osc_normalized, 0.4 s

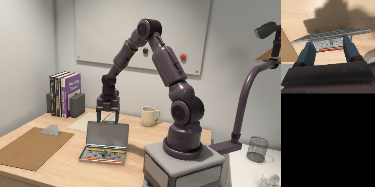R 388 112 917, 0 0 -100, -51 -86 0, 68. Camera -545 471 1366, 83 -46 -31, -47 -88 6

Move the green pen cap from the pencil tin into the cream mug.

[-0.257, 0.153, -0.035, 0.000, 0.000, -0.056, -0.44]
